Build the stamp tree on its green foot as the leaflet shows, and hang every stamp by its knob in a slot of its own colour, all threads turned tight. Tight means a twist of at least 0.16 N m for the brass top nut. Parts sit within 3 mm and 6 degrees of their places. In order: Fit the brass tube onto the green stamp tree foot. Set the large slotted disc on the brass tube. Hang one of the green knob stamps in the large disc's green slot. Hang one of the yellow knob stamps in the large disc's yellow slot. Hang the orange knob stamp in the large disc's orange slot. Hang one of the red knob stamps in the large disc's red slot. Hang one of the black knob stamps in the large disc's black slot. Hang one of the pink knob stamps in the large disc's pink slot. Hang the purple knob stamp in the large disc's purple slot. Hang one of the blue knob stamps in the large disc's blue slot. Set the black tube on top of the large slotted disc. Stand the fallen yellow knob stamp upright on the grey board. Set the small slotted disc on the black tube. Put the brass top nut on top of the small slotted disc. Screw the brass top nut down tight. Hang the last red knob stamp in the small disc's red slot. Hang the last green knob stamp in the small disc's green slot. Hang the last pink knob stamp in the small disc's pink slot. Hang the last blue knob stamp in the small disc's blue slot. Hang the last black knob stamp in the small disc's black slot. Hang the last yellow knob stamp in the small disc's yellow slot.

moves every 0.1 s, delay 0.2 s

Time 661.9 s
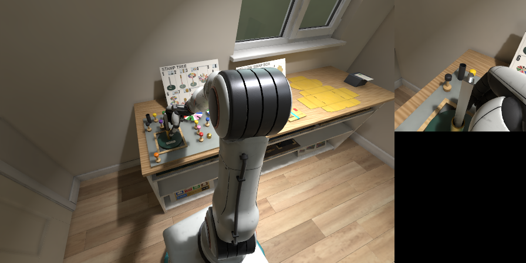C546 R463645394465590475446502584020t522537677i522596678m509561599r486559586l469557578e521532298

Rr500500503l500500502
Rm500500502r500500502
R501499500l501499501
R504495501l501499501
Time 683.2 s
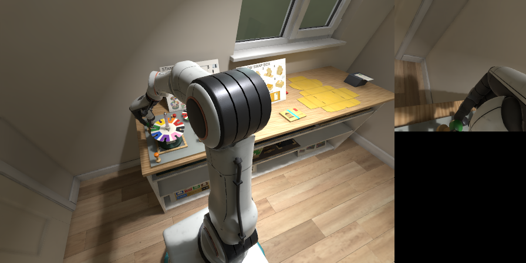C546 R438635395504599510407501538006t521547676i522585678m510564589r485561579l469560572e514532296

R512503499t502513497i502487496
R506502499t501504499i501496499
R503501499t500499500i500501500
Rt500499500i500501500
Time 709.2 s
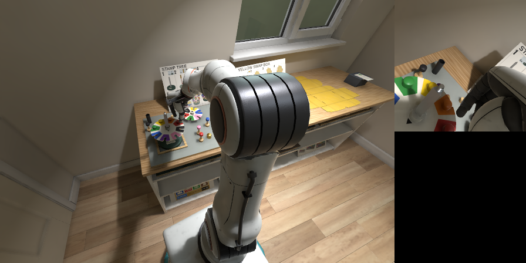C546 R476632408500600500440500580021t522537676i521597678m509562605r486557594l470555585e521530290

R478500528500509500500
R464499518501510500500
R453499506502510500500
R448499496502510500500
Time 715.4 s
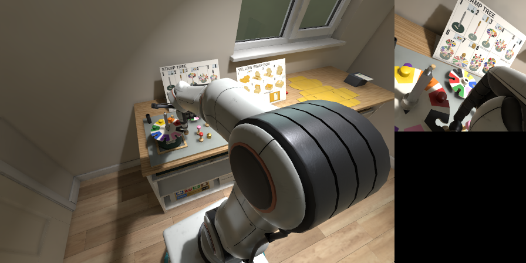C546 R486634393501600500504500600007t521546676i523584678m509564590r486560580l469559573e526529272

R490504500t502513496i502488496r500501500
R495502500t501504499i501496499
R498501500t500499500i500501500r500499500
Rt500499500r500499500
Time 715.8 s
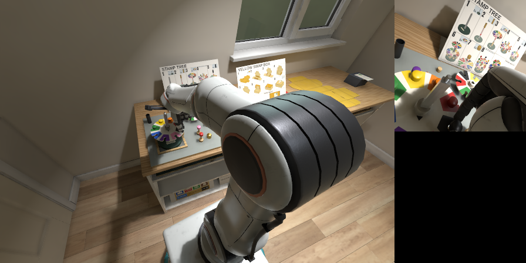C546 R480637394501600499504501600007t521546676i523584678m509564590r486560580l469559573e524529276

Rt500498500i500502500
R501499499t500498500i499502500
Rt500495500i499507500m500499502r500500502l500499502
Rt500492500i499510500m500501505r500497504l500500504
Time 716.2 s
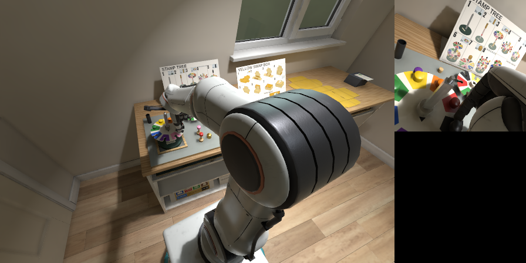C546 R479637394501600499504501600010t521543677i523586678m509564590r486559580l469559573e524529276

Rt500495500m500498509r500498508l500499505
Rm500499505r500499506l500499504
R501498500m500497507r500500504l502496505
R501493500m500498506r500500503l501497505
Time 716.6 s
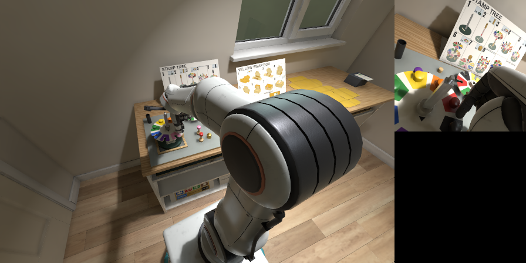C546 R480637394501600499504500600020t521537677i522594678m509564593r486558583l469559575e524529276

R502488500r500500503l501498504
R508490503500502500500m499500503r500500503
R516497507500505500500m499501502r500500503l500500502
R528507512500509500500r499500503
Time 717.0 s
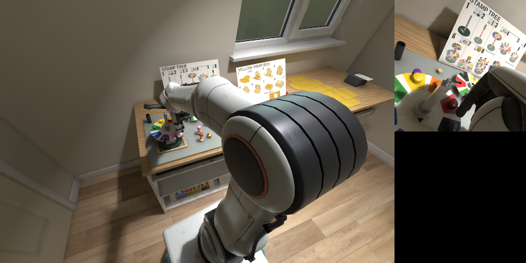C546 R480634394501600500504500600021t521536677i522597678m510560603r486557590l470555582e525529275

R537514516500511500500m500501502
R540517517500512500500
R537517516500512500500m500501501
R528512512501509499500
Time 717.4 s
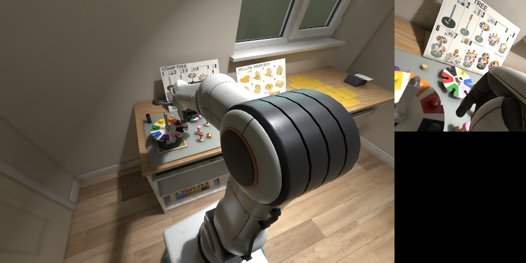C546 R491636399500600499516501599021t521536677i522597678m509561604r486557593l469555584e524529277

R518507507501505499500
R508502503501502499500
hold
hold
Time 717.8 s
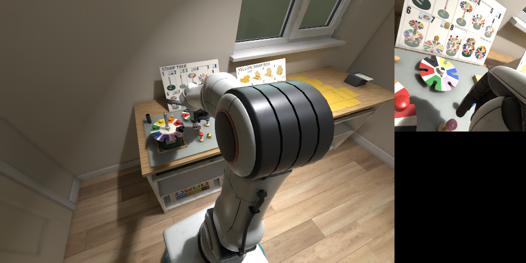C546 R503642404500600499528501596021t521536677i522597678m509562605r486557594l469555584e523529283

hold
R501503501
R501507503t500503500i499496500
R502513505t500505500i499494500
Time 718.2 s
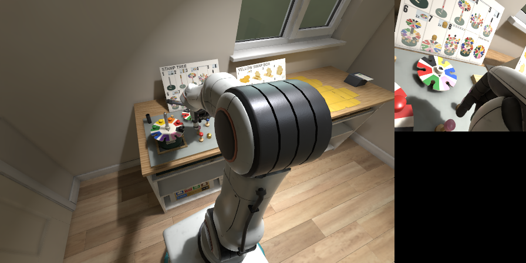C546 R504642405500600499529501596021t521536677i522597678m509562605r486557594l469555584e522529283

R502516506i500494500
R502514505t500504500i500493500
R501509502t500504500i501493500
R500504500t500504500i500493500
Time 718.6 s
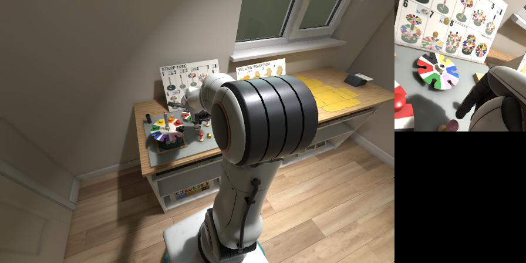C546 R504648407500600499529501596015t521541677i521592679m509562605r486557594l469555584e521530288

Rt500504500i501493499
Rt500500499i500497499
Rt500507498i501492497m500500498r500500499l501501499
R501499499t501514496i502487496m500499495r500500496l501501496
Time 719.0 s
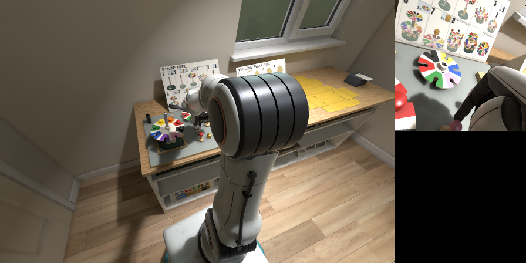C546 R504650407500600499529501596008t521544677i522585679m509562605r486557594l469555584e521530290

R500494498t502519495i503483494
R497488495m500500495r500500496l501501496
R490484485m500500495r500500496l501501496
R484484475r500501496
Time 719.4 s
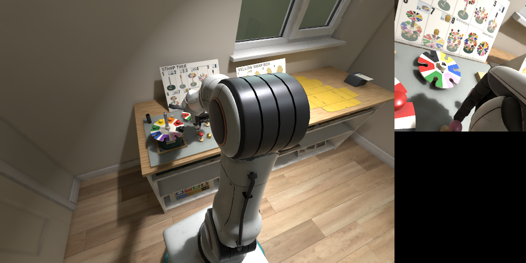C546 R504650407500600499529501596006t521545676i523583678m509561601r486557590l470556581e521530289

R478484467m500500496r500501496l500501497
R475484462m500500496r500501496l500501497
R473484459
R473485461m500500496r500501496l500501497
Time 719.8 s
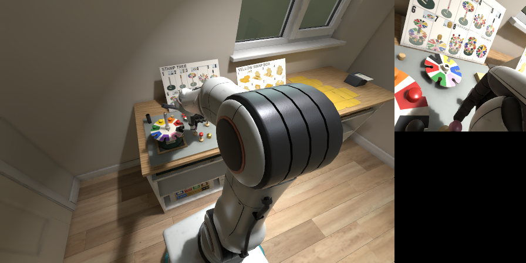C546 R498643398501600500529500596006t521545676i523583678m509562597r486558586l470557577e523529278

R474487465
R476488470t503518495m500501497r500502498l500501498
R482492479
R488495489i502484495m500502498r499502499
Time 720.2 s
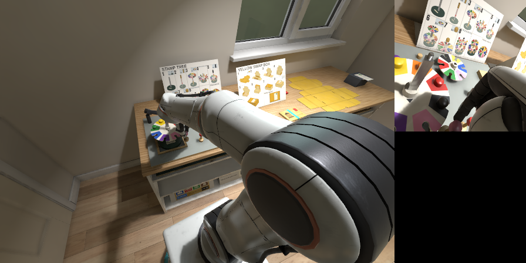C546 R486636381501600501529499596006t521545676i523583678m509562592r486558581l469559573e530529266

R494498496
hold
hold
R500499500
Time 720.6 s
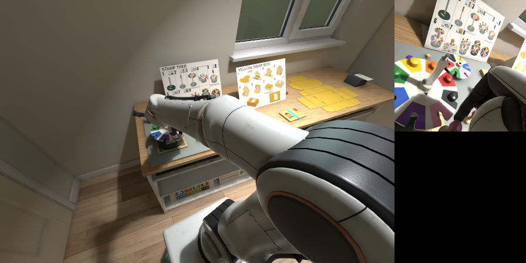C546 R481633375501600500529499596007t521545676i522583678m509564590r486560580l469559573e532530265

R499499500
R496501504
R492504508
R489505511
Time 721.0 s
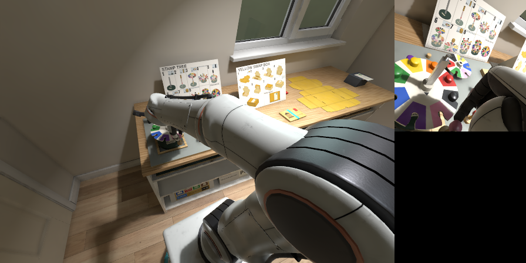C546 R480633375501600500529500596007t521545676i522584678m509564589r485560580l469559573e532530265

R488504512
R491504511
R494504508t503513497i502487496r500501499
R497502504t501504499i501496499r500500499
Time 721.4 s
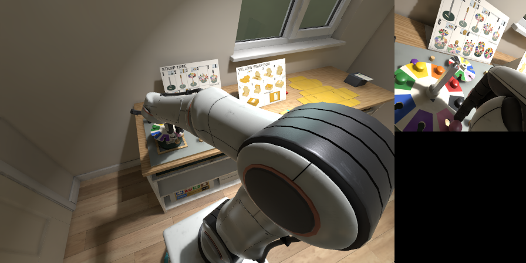C546 R476635379501600499529501596007t521545676i522584678m509564589r485560580l469559573e528529271

R499500501t500499500i500501500r500499500
Rt500499500i500501500r500499500
R501500499t500498500i500502500
Rt500498500i500502500r500501500
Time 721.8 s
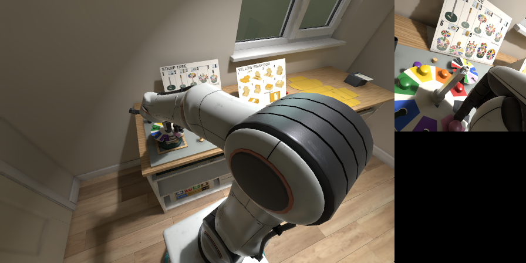C546 R474637382501600499529500596009t521544676i522585679m509564589r486560580l469559572e526529274

Rt500495500i499507500m500499502r500500502l500499502
Rt500492500i499511500m500501505r500497504
Rt500495500m500500507r500498508l501497507
Ri499505499m500496508r500499506l501499504
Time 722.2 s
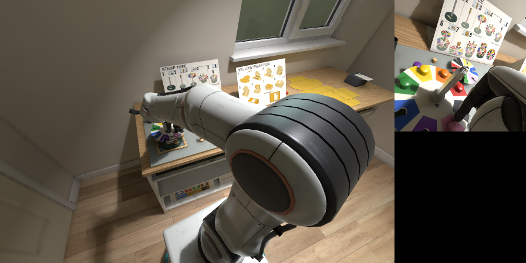C546 R474637381501600500529500596013t521541677i522588679m509564590r486560580l469559573e526529273

Rm499498509r500500504l502497505
R500497500r500500503l501498504
R500491500m500502505r500500503l501498504
R499481502500501500500i500499500m500500503r500500503
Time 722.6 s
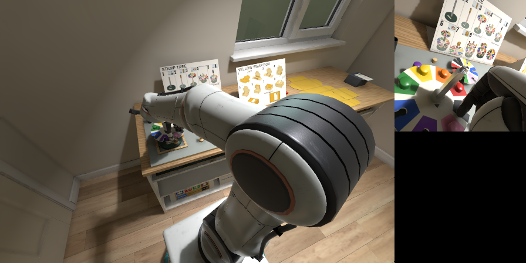C546 R474637381501600500529500596021t521536676i521597678m509561600r486558588l469556579e526529273

R496469507499503499500m500500503r500500503l500501502
R491460513499504498500r500500503
R487456518498506497500l500501502
R484456523498507497500
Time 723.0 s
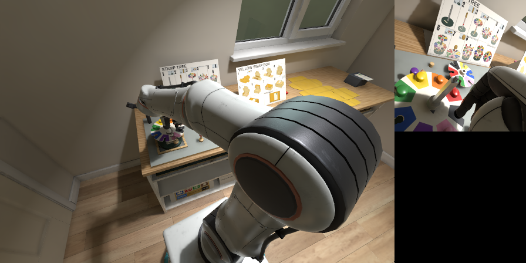C546 R473628383501600499531500595022t521536677i521598678m509562604r486557592l470555583e526529273

R480461529498507497500
R476469535498507497500
R472478541498507497500
R470491543498507497500
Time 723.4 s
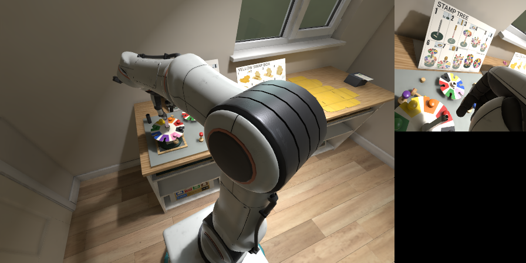C546 R466610393505600497540501592022t521536677i521597678m509562605r486558594l469555585e519529282

R471504542498507497500
R474516539499508497500
R479531531499508496500
R486544521499508496500
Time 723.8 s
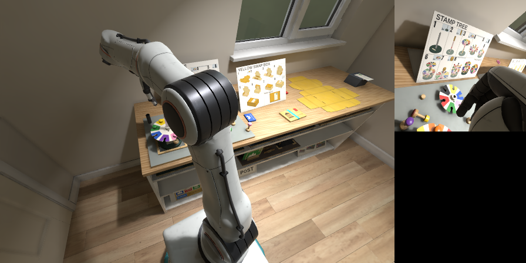C546 R454605410509599492550502586022t521536677i521597678m509562605r486558594l469555585e501537303

R494551511499507497500
R499552504499507498500
R500550501499506498500
R500541500500505498500
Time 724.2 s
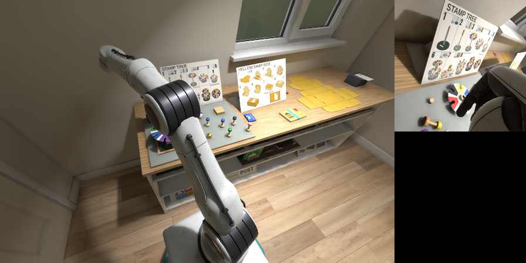C546 R447622420514598488560501580022t521536677i521597678m509562605r486558594l470555585e489549318

R501530500500504499500
R501517500
R501506500
R501500499500500500500
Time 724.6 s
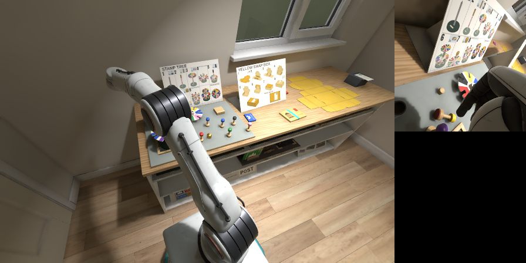C546 R447641420516598486567500574022t521536677i521597678m509562605r486558594l470555585e484555323

hold
hold
R501503500
R501507500t501503500i500498500
R501513499t501505500i500496500
